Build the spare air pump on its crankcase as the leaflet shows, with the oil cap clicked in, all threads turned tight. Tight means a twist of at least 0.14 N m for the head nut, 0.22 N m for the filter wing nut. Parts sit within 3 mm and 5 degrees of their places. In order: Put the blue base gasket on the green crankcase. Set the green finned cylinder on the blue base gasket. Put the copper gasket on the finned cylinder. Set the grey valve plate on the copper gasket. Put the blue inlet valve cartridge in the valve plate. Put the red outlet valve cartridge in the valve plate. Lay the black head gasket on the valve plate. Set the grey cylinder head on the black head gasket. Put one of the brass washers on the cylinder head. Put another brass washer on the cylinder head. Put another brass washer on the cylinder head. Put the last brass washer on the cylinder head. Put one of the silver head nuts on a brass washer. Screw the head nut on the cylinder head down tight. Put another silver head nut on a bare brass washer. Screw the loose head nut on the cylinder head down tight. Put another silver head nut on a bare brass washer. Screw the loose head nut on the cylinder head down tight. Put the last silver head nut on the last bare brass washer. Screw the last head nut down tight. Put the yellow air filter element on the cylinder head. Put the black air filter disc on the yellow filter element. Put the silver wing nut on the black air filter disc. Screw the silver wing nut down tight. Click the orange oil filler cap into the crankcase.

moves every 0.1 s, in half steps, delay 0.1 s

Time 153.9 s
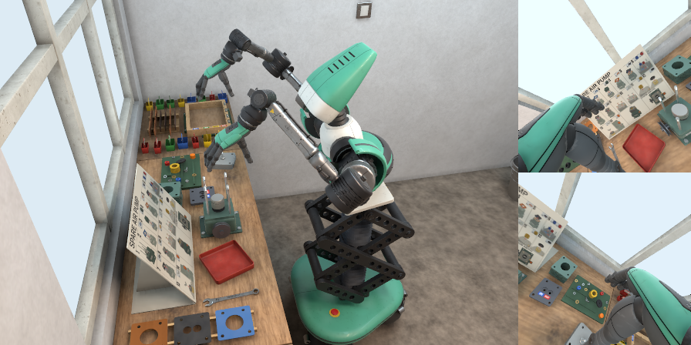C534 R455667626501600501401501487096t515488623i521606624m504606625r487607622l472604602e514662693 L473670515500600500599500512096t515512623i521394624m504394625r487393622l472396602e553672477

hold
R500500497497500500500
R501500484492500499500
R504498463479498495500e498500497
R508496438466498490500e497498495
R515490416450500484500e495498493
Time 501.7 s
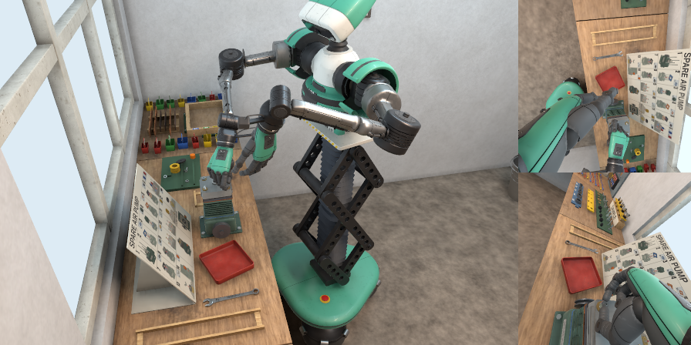C534 R465716547499600500471500404002t517534606i519558608m506545563r490543556l478541551e469647652 L481652502437541566476409534010t569412587i529391620m505384627r482390621l459407604e584639495

hold
R501500502500504500500t502508496i501491495
R501500502500524500500t502509496
R501500502500546500500i501490495
R501500502500558500500
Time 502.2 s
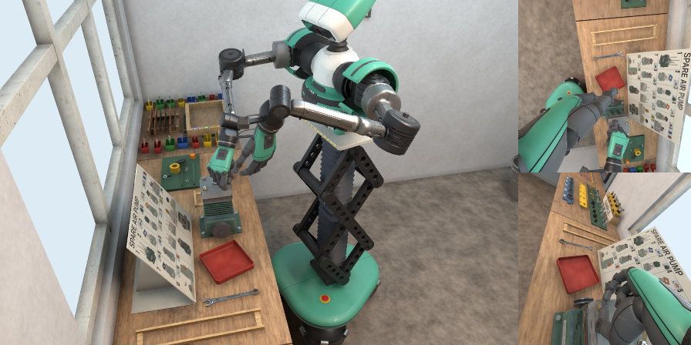C534 R465716547499600500455500411002t517535606i520558608m506545563r490543556l478541551e469647651 L481652502437541566476409534010t569412587i529391620m505384627r482390621l459407604e584639495

R501500502500560500500e508498473
R503500500500560500500
R503500500500560500500
R504500502502558499500
R504500502502558499500e518504456
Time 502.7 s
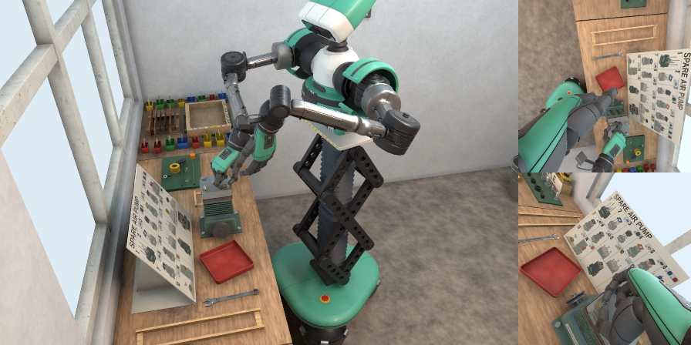C534 R465716547500600500415500447002t517535606i519558608m506545563r490543556l478541551e472648643 L481652502437541566476409534010t569412587i529391620m505384627r482390621l459407604e584639495

R504500502500560500500
R504502502500560500500
R504502502502558499500
R504502502502554499500e527526459
R503502500502534499500
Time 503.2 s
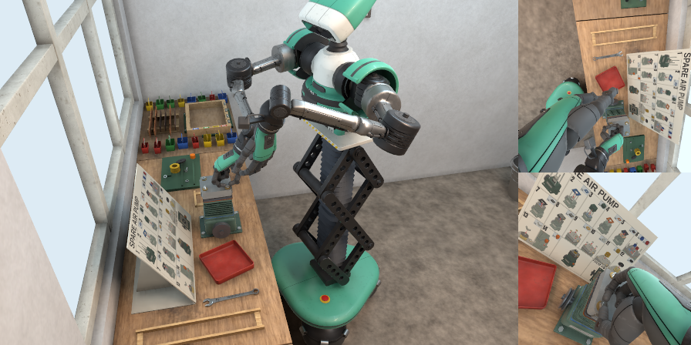C534 R465716548500600500400500493002t518535606i519558609m506545563r490543556l478541551e477650633 L481652502437541565476409534010t569412587i529391620m505384627r482390621l459407604e584639495

hold
R501502502500502500500
hold
hold
R501502502500496500500t502507497i501492495e499512506
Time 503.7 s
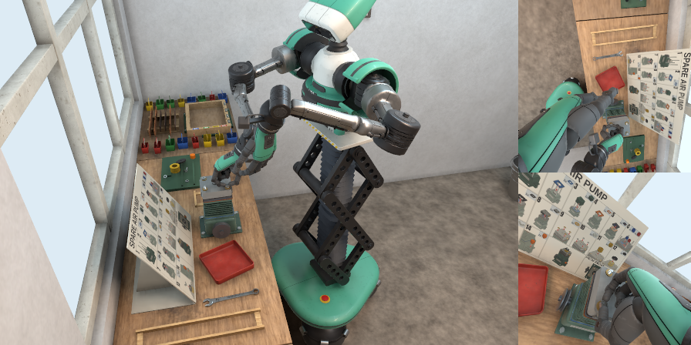C534 R465716548500600500400500504002t518535606i519558608m506545563r490543556l478541551e479653630 L481652502437541566476409534010t569412587i529391620m505384627r482390621l459407604e584639495

R501502502500484500500t501502499i500497499e493518517
R497500500500446500500t500499500i500501500
R497500500500408500500
R497500500500388500500t499498500i500502500
R497500500500384500500t500497500i500503500
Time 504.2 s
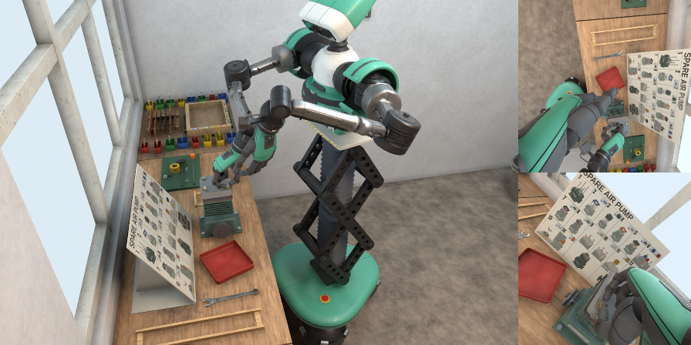C534 R465716547500600501409500458004t518534606i519560609m506545563r490543556l478541551e475654639 L481652502437541566476409534010t569412587i529391620m505384627r482390621l459407604e584639495

R499498498500392500500t500495502i500504500e478492566
R499498498497402500500t500496500
R499498498497410500500t500499500i499503500m500499505r500500503l500499503
R498498497497418500500i499501499m500499506r500498506
R498496497497422500500m500500506r500499503l501497504
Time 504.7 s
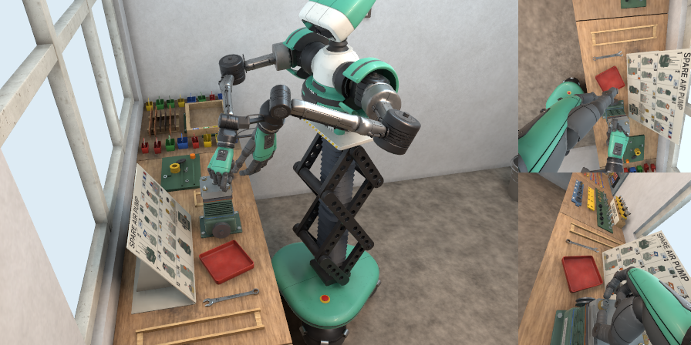C534 R465717547499600501485501401010t518529607i519564608m506544567r490542559l478540553e470653654 L481652502437541565476409534010t569412587i529391620m505384627r482390621l459407604e584639495

R499496498499420498500m500500506r500498505l501499505
R500500500500416500500i499500500m500499505r500498504
R502500499497416500500m500499504
R503500498497438500500r500500502l500500502
Rr500500502
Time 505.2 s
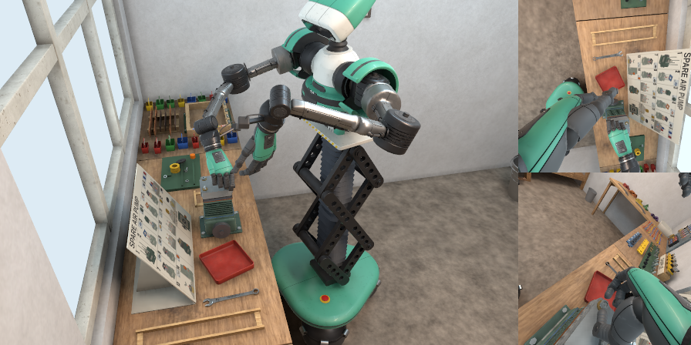C534 R465716546500600500549500413009t518530607i518564608m506543573r490540565l479539558e473660647 L481652502437541565476409534010t569412587i529391620m505384627r482390621l459407604e584639495

R501498502500494500500
R500498503
hold
hold
hold
hold
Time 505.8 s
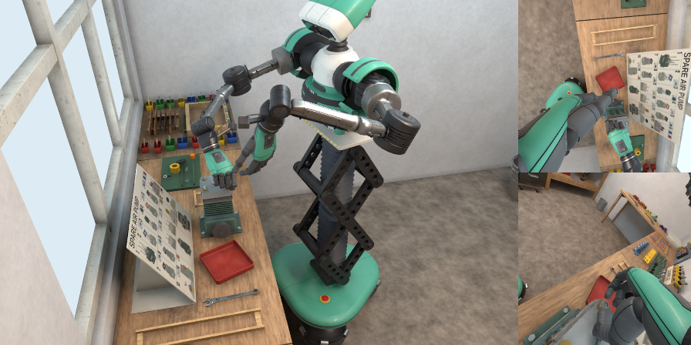C534 R465716547500600499554499416009t518530607i518564608m506543574r490540566l479539560e474661644 L481652502437541565476409534010t569412587i529391620m505384627r482390621l459407604e584639495

R499500498
hold
hold
Rt499501500i500499500
R500500500501502502500t500505500i501495500
R500498500501506502500t500505500
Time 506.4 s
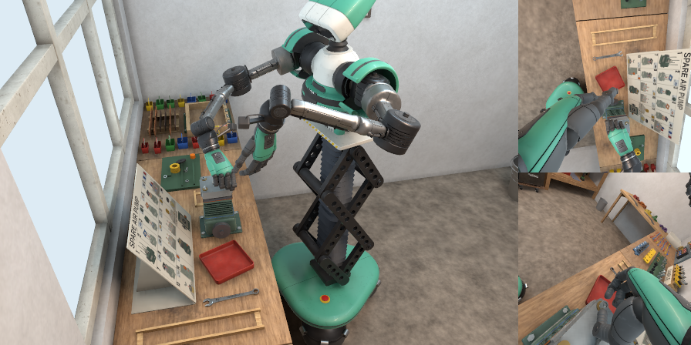C534 R465716546500600499554499416009t518530607i518564608m506543574r490540566l479539560e474661644 L481652502437541566476409534010t569412587i529391620m505384627r482390621l459407604e584639495

R501498502500512500500i501495500
R501500502500528500500t500498500i500495500e488488525
R500500500500544500500i500495500
R498498501500560500500t500500499i500498499
R497500502500572500500t501506497i501496497m500500498r500501498l500500498
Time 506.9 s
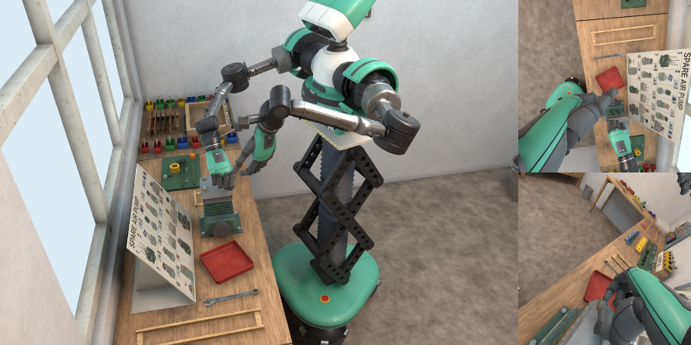C534 R465716546500600500531500405005t517531607i518558609m506543574r490540566l479539560e471657650 L481652502437541566476409534010t569412587i529391620m505384627r482390621l459407604e584639495

R498500504500578500500t501510495i502492494m500500497r500500497l501500497
R500500503500580500500t501510495i502490494m500500497e497502517
R501498502499582498500m500500497r500500497l501501497e506544505
R501498502499590498500t501510496i502488493m500500497r500500497
R501498502500596500500m500500497l500500498
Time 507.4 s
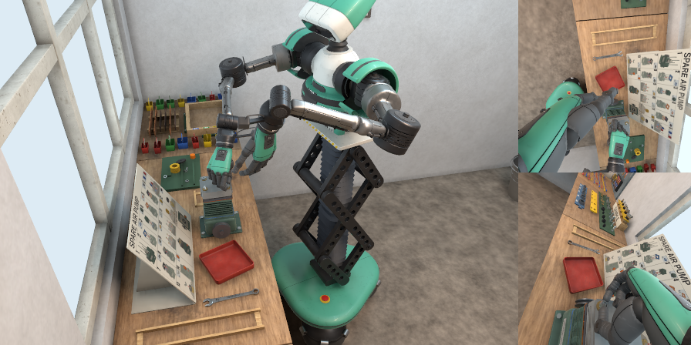C534 R465717547500600500468500405002t518534606i518558608m506544570r490540563l479539556e470657654 L481652502437541566476409534010t569412587i529391620m505384627r482390621l459407604e584639495

R501498502500600500500t500509496m500500497r500500497l500500498
R501498502500602500500m500500497l500500498
R503500500502602499500
R503500500502598499500m500500497r500501497l500501498e539504417
R503500500502574499500
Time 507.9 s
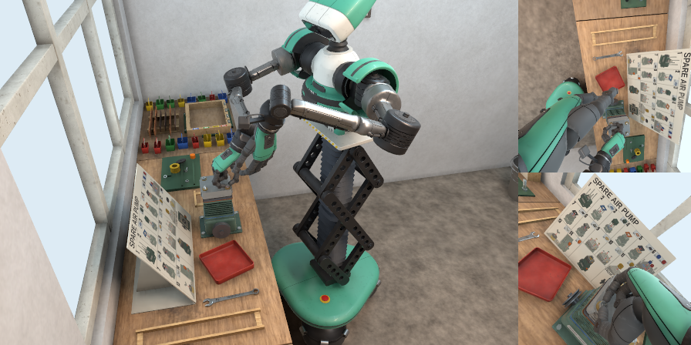C534 R465716548500600499406500467002t518534606i518557608m506544566r490540559l479540553e476663641 L481652502437541565476409535010t569412587i529391620m505384627r482390621l459407604e584639495

R503500500503544500500
R502500499502520499500m500501499r500501499l500501499
hold
hold
Rr499501499
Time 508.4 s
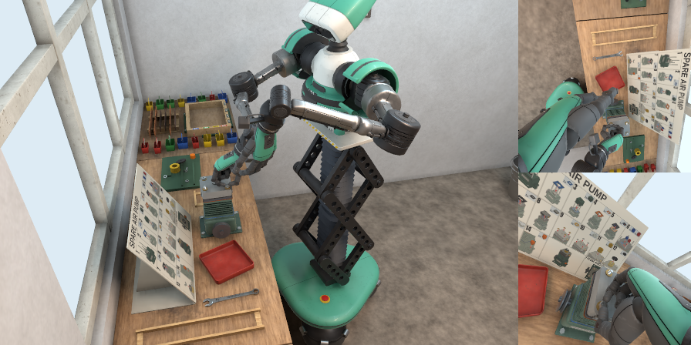C534 R465716548499600499400499504002t518534606i518557608m506545563r490542556l478542551e481663632 L481652502437541565476409535010t569412587i529391620m505384627r482390621l459407604e584639495

R502500499503500498500t501508496i502491495
R502500499503496498500t500503498i501496498r500501500
R502500499502488499500t500499500i500501500r501499500
R500502500502452499500t500498500e476490539
R499502498502410499500t500497500i499502500
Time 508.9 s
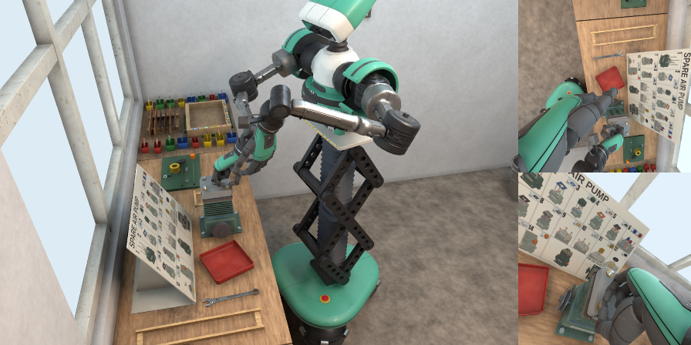C534 R465716547499600500400499496003t518533606i519558608m506545563r491542556l478542551e478662635 L481652502437541566476409534010t569412587i529391620m505384627r482390621l459407604e584639495

R498500501500388500500t500497501i499503500
R500500503499384498500t500495500i499504500e463486584
R500500500499392498500t500497500
R500500497500400500500t500499500i500503500m500499504r499500503l500499503e484478543
R500498497500408500500t500502500m500499507r499499503
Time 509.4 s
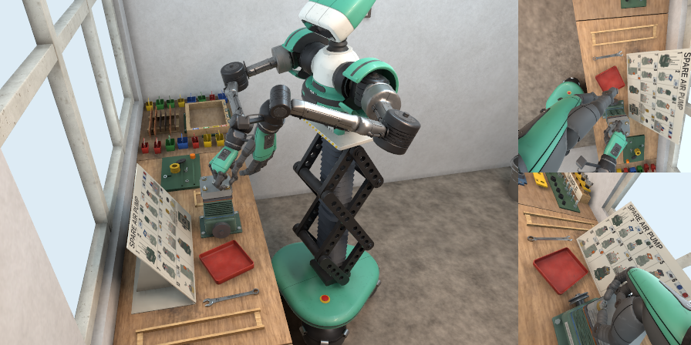C534 R465717547499600501440500420010t518528606i518562608m506545563r491541556l478542551e471659651 L481652502437541565476409535010t569412587i529391620m505384627r482390621l459407604e584639495

R499498498499414498500i500501499m500498507r500499507l501498506
R499498498499418498500m500500506r500499505
R499498498499418498500m500500504l500500503
R502500499499416498500m500501503r500500502l500500502
R502500499499416498500r500500502l500500502
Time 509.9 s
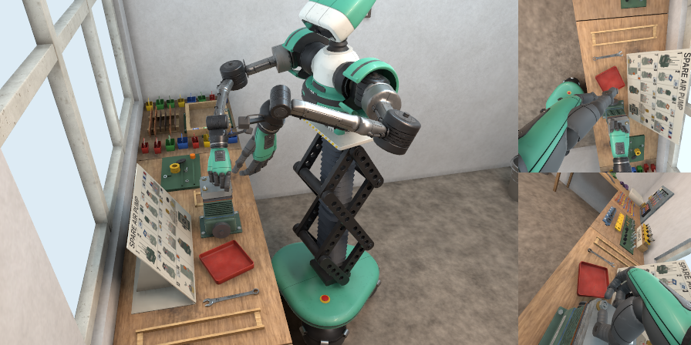C534 R465716547499600501515501401009t518530606i518564608m506543572r490540563l479539557e471659652 L481652502437541565476409534010t569412587i529391620m505384627r482390621l459407604e584639495

R503500498499442498500r500500502
R504500499499474498500m500500501r500500502
hold
hold
R498498501
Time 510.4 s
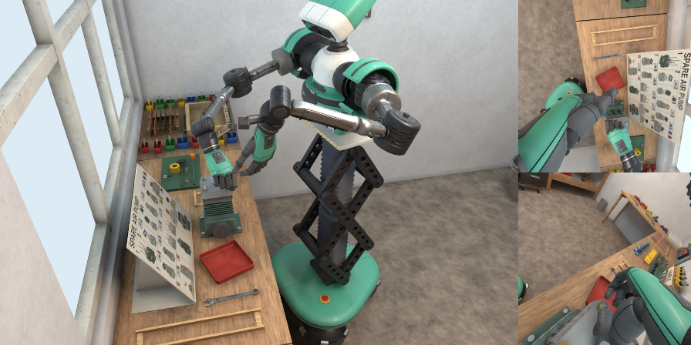C534 R465717546500600500555499416009t518530606i518564608m506543574r490540566l478539559e474662644 L481652502437541566476409534010t569412587i529391620m505384627r482390621l459407604e584639495

hold
Rt500504500i501496500
R500500500501502502500t500505500
R500500500501504502500i500495500
R500500500500508500500t500498500i500495500
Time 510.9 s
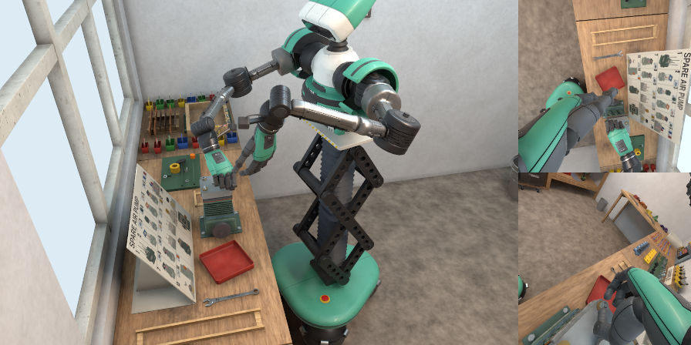C534 R465717546500600500554500416004t518533607i519561608m506543574r490540566l478539559e474662644 L481652502437541566476409534010t569412587i529391620m505384627r482390621l459407604e584639495

R500498500499518498500i500495501
R500500500500532500500i500499500e487490531
R498500501501550502500t500503498i500497498m500500499r500500499
R498500504500566500500t501508496i502494495m500500497r500500497l501500498
R498498504498576501500t501511495i502491494
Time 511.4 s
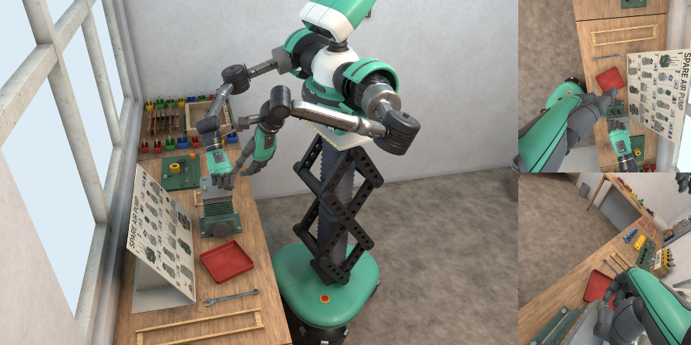C534 R465717546499600501526501404003t517532606i518558608m507543574r490540566l478539559e471659652 L481652502437541566476409534010t569412587i529391620m505384627r482390621l459407604e584639495

R500498503500580500500i502490494m500500497r500500497l501500497e492482520
R501498502499580498500t501510496i502488493m500500497r500500497
R501498502500584500500m500500497r500500497l500500498
R501498502500592500500m500500497r500500497l500500498
R503500500500598500500m500500497r500500497l500500498
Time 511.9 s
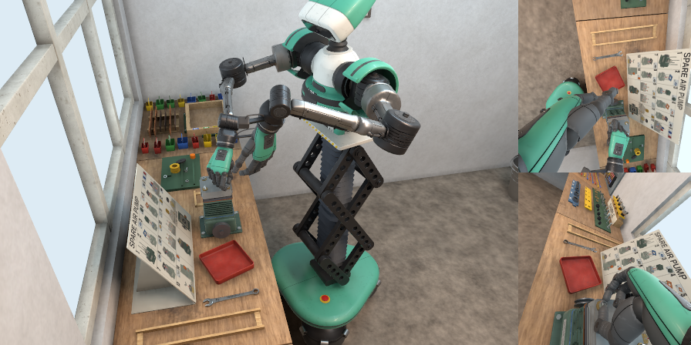C534 R465717547500600500461500408002t518534606i520558608m507544569r490540561l479540556e470657654 L481652502437541566476409534010t569412587i529391620m505384627r482390621l459407604e584639495

R503500500500602500500e521508439
R503500500502602499500m500500497r500501498l500501498
R503500500502602499500
R504500499503590500500e541512423
R504500499503560500500m500501498r499501499l500501498
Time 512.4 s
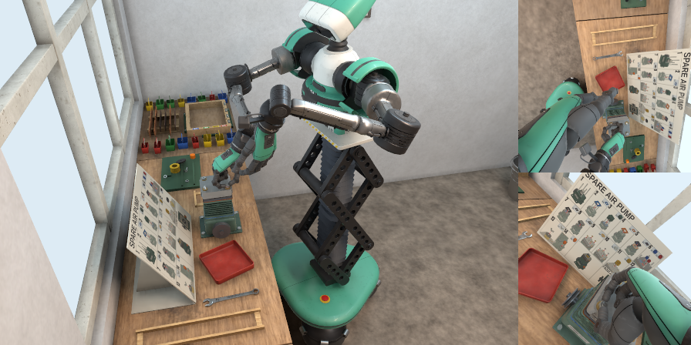C534 R465717548500600499402500482002t518534606i520557608m507544565r491540558l479541553e478660635 L481652502437541565476409535010t569412587i529391620m505384627r482390621l459407604e584639495

R503500500503532500500
R503500500502514499500
Rr500501499
hold
hold
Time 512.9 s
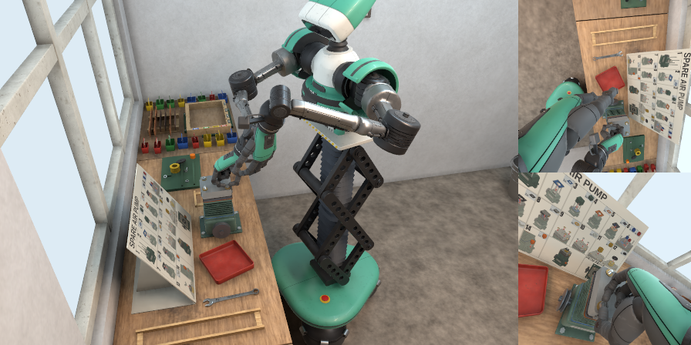C534 R465716547500600500400500504002t518534606i520557608m507545563r490542556l478541551e480661631 L481652502437541565476409534010t569412587i529391620m505384627r482390621l459407604e584639495

R501500502502496499500t501506497i500493496
R500500500500484500500t500501500i500499500
R499500498500446500500t500499500i500501500e472490544
R499500498500408500500t500498500i501502500
R498500501500388500500t500497500i500502499e457484586
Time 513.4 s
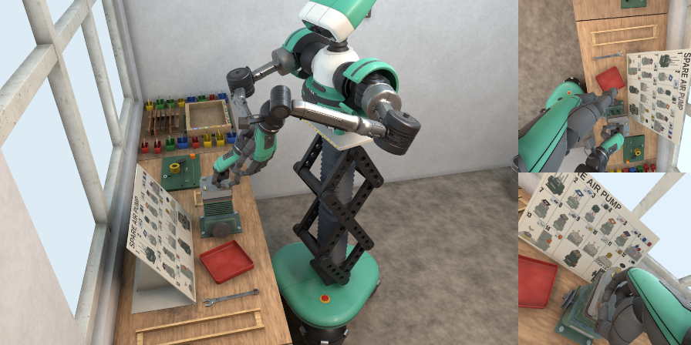C534 R465717547500600501406500467004t518533606i520559608m507545563r490542556l478541551e475659639 L481652502437541566476409534010t569412587i529391620m505384627r482390621l459407604e584639495

R498500501500384500500t500497501i500503500
R497498500498392501500t500496500i500504500
R499498498497402500500t500498500i499504500m500499504r500500503l501498502e484478540
R499498498497408500500t499500500i498503500m500498507r500499504l500498505
R498498497497414500500m500499508r500497505l500499504
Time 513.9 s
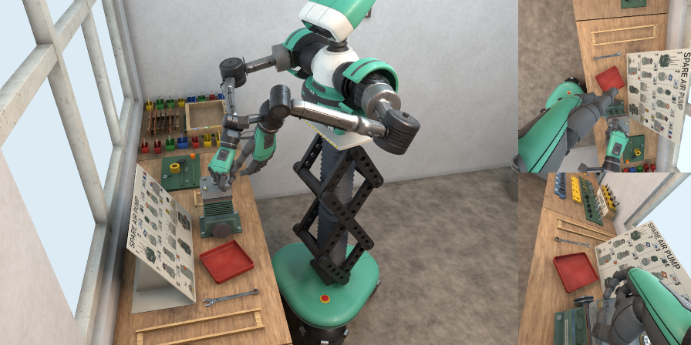C534 R465717547500600501465501407010t518529607i520563608m507544565r490542558l479540552e470656653 L481652502437541565476409534010t569412587i529391620m505384627r482390621l459407604e584639495

R499500498499418498500m500500506r500499506l500499503
R499498498499418498500m500501504
R500500500500416500500m500501503r500501503l500500502
R502500499498418501500r500500502l501500502
R503498498497444500500
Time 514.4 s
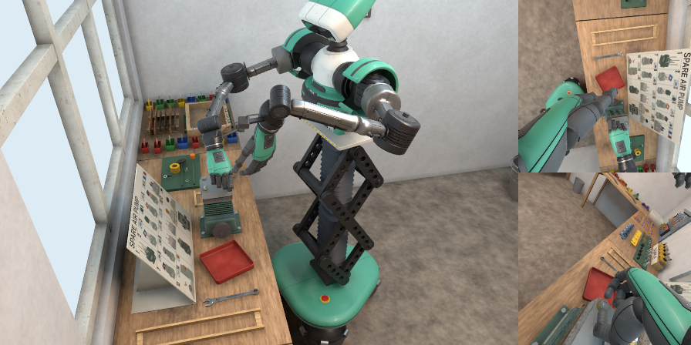C534 R465717546499600500546500411009t517530607i518564608m507544574r490540565l478539557e473661646 L481652502437541565476409534010t569412587i529391620m505384627r482390621l459407604e584639495

Rl500500502
R501500502500496500500l500500502
hold
R500500503t501502500i500498500
Rt500505500i500495500
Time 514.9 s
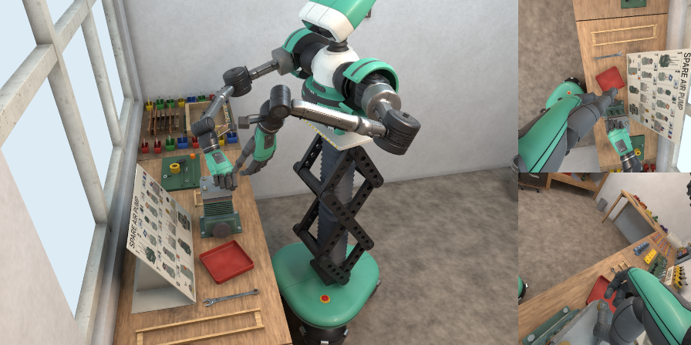C534 R465717546500600499554499416009t517530607i518564608m507544574r490540566l479539559e474662644 L481652502437541565476409534010t569412587i529391620m505384627r482390621l459407604e584639495

R499500498501504502500i500495500
R500500500500506500500i500495500
R500498500500510500500t500497500i501495500
R500498500500526500500t500497499i500497500
R498500501500544500500t501502498i501497498m500500499e485484535
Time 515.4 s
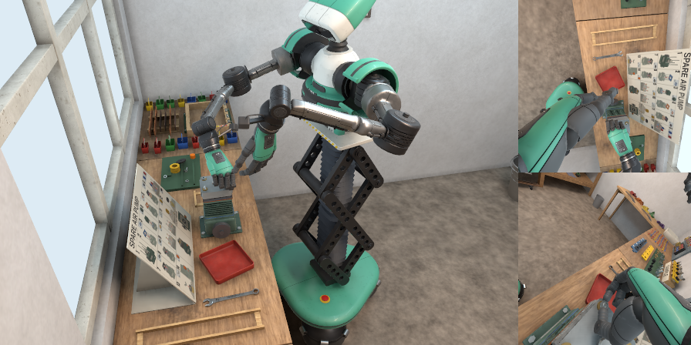C534 R465716546500600500549500413004t517532607i518558609m507544574r490540566l479539559e474662645 L481652502437541566476409534010t569412587i529391620m505384627r482390621l459407604e584639495

R497500502500562500500t501508496i501494495m500500497r500500497l500500498
R497498502501574502500t501511495i502491494l501500497
R500498503500578500500i502490494m500500497r500500497e491488528
R500498503498582501500t500510496i502488494m500500497r500500497l501501497e497506517
R501498502500586500500m500500497r500500497
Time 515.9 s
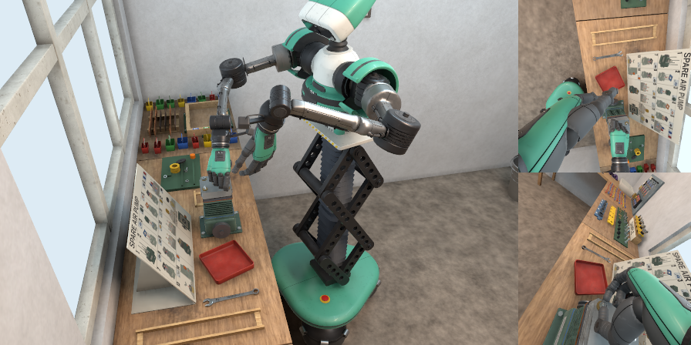C534 R465717547500600500481500402002t518534606i518558608m507544570r490540562l479539556e470657654 L481652502437541566476409534010t569412587i529391620m505384627r482390621l459407604e584639495

R501498502500592500500m500500497r500500497l500500498
R501500502500598500500m500500497r500500497l500500498
R501500502500600500500
R501500502500600500500i503488492m500500497r500501498l500501498e525510434
R501500502500602500500
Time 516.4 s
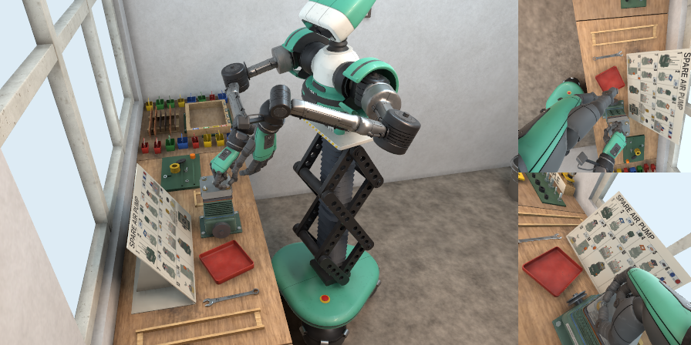C534 R465717547500600500417500444002t518534606i518557609m507544566r490540559l479540553e472659648 L481652502437541565476409534010t569412587i529391620m505384627r482390621l459407604e584639495

R503500500503596500500
R503500500503570500500i498490493m500501498r499501499l500501499
R503502500503540500500
R501502502502518499500t503510494l500501499
Rr500501499
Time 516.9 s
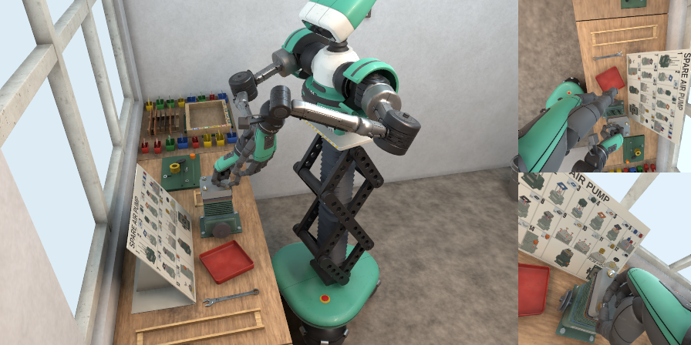C534 R465716547499600500400499503002t516534606i518557608m507545563r490541557l478541552e480662632 L481652502437541566476409534010t569412587i529391620m505384627r482390621l459407604e584639495

hold
hold
R501502502502496499500t501508496i502491495r500501499
R501500502502484499500t500503499i500497499r499500500e491492511
R500500500500446500500t500499500i500501500r500499500
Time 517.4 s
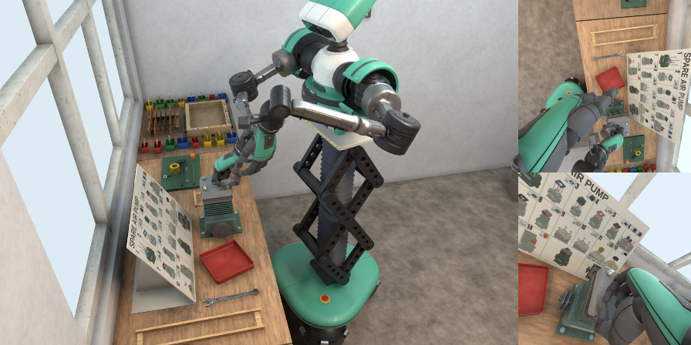C534 R465716547500600500400500502003t518534606i518557608m507545563r490542556l478542551e481662632 L481652502437541566476409534010t569412587i529391620m505384627r482390621l459407604e584639495

R500500500500408500500e458486573
R498500501500388500500t500497500i500502500
R499500498500384500500i500502500e467488582
R500500497498392501500t499495500i499504500
R500498497497400500500t499497500i499504499e484476543
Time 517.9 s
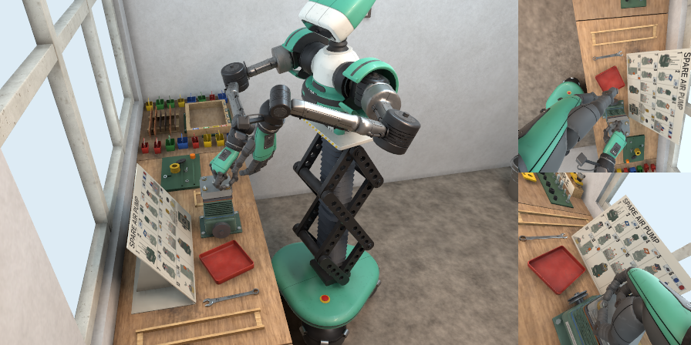C534 R465717547500600502435501424007t518531606i518560608m507545563r490541556l478542551e472659648 L481652502437541566476409534010t569412587i529391620m505384627r482390621l459407604e584639495

R500498497497408500500t500499500m500499503r500499502l500499502
R499496498497416500500t500501500m500499506r500499506l500499503
R500500500499418498500r500500505l501497504
R499498498499418498500t500501500m499500506r500500503l501499505
R500498497499416498500m499500506r500500502
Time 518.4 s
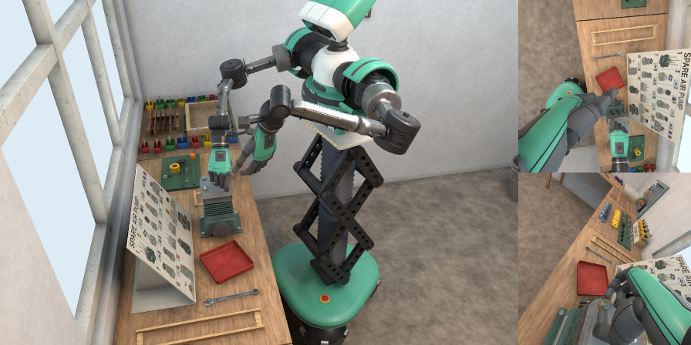C534 R465717547500600500517501401010t517529606i518564607m507544569r490541562l479539555e471659652 L481652502437541565476409534010t569412587i529391620m505384627r482390621l459407604e584639495

R502500499499418498500r500500502l500500503
R503500498497444500500m500500502r500500502
R502498499498476501500m500500501r500500502l500500502
R501498502r500500502
Rm500500501r500500502
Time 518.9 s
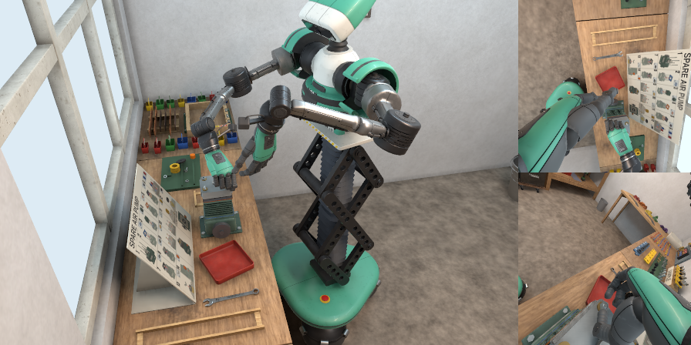C534 R465717546500600500555500416009t518530606i518564608m506544573r490540564l478539559e474662644 L481652502437541566476409534010t569412587i529391620m505384627r482390621l459407604e584639495

Rt500502500i500498500
R498500501500502500500t500505500i501495500
R499500498500504500500
R500500500500506500500i501495500
R500500500500510500500t500497500i500495500
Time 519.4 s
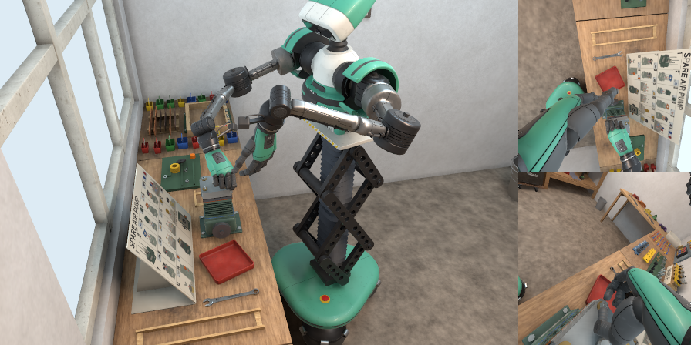C534 R465717546500600499552500415003t518533607i519560608m506544574r490540566l478539560e474662645 L481652502437541566476409534010t569412587i529391620m505384627r482390621l459407604e584639495

R500500500500526500500i500495500
R500500500500544500500t500500499i500499499e484486533
R498500504501562502500t501506497i501496497m500500498r500500498l501500498
R498500504500574500500t501510496i502492495m500500497r500500497
R500498503500580500500t501510496i502490494m500500497l501500497e492492527
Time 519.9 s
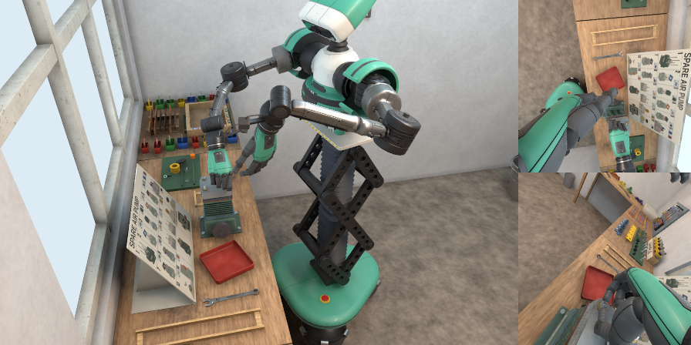C534 R465717546499600500518500402003t518533606i518558608m506544573r490540565l479539559e471659651 L481652502437541566476409534010t569412587i529391620m505384627r482390621l459407604e584639495

R500498503500584500500t501510496i502488494m500500497r500500497e499510513
R501498502500588500500i502488493m500500497r500500497l500500498
R501500502500594500500m500500497l500500498
R501500502500598500500m500500497r500500497l500500498
R503500500500600500500e519508443
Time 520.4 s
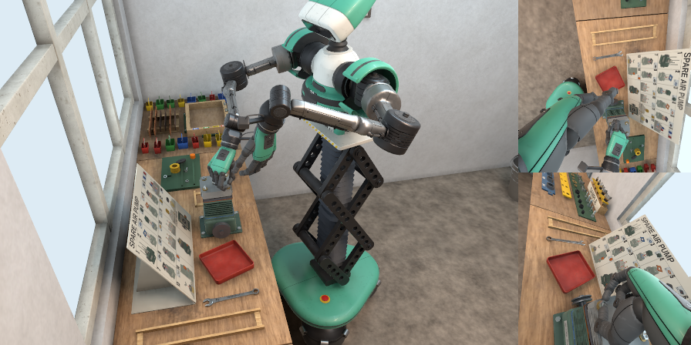C534 R465717547500600501442500419002t518534606i521558609m506544568r490540561l479540555e471659653 L481652502437541566476409534010t569412587i529391620m505384627r482390621l459407604e584639495

R503500500500602500500m500500497r500501497l500501498
R503500500502602499500
R504500502502594499500m500500497l500501498
R504500502503568500500m500501498r499501498l500501498
R503500500503538500500
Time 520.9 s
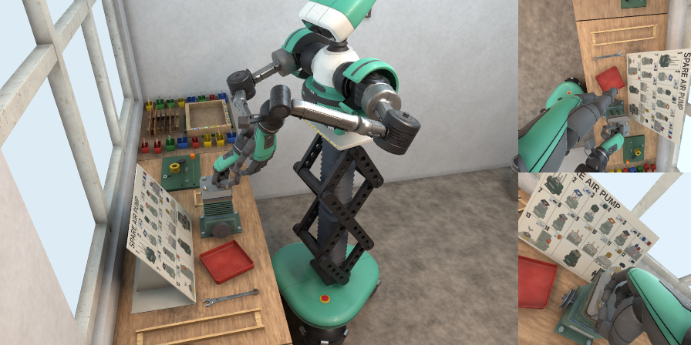C534 R465717548500600500400500497002t518534606i521557608m506544564r490541557l478541552e480663634 L481652502437541565476409534010t569412587i529391620m505384627r482390621l459407604e584639495

R503500500502516499500
Rr500502499
hold
hold
R501500502500496500500t501507497i500492496e496492501
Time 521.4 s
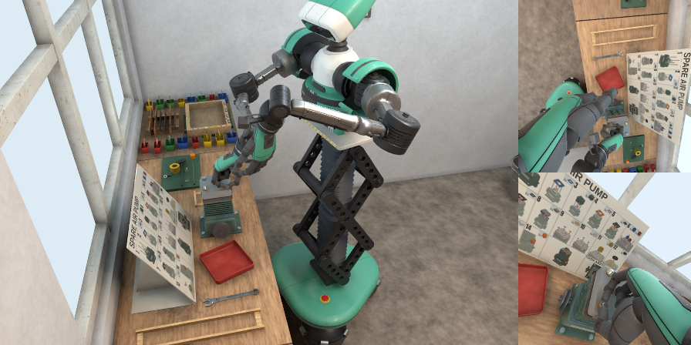C534 R465717548500600500400500504002t518534606i521557608m506545563r490543556l478541551e481664632 L481652502437541565476409534010t569412587i529391620m505384627r482390621l459407604e584639495

R501500502500486500500t500502499i499498499r500499500
R500500500500446500500t500499500i500501500
R499502498500406500500t500498500
R497500500500388500500t500497501i501502500e457486586
R498500501500386500500t500497501i500502500
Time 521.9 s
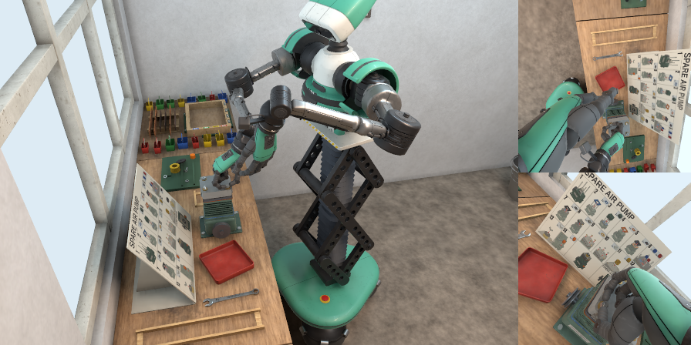C534 R465717547500600501415501448005t519532606i521559608m506545563r490542556l478541551e474661644 L481652502437541566476409534010t569412587i529391620m505384627r482390621l459407604e584639495

R499498498498392501500t500495501i500504499
R500498497497398500500t500497500i500503500e484478543
R499498498497404500500t500500499i500504500m500499502r500499502l500499501
R496496498497412500500t499501499i498502500m500499506r500497503l500499503
R499498498499416498500m500498507r500499506
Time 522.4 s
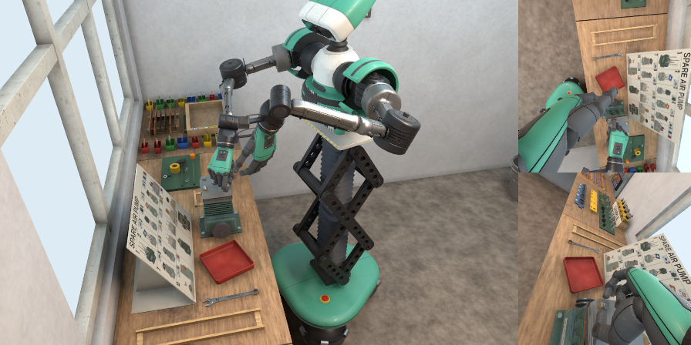C534 R465717547499600501490500401010t518529606i520564608m506544566r490541557l478541552e470658654 L481652502437541565476409534010t569412587i529391620m505384627r482390621l459407604e584639495

R499500498499416498500i498500500m500499507l501499505
R502500499499414498500m500500505r500500503
R502500499499422498500i499500500r500500502l500500503
R503498498498452501500m500501502r500500502l500500502
R503500500498482501500r500500502l500500502
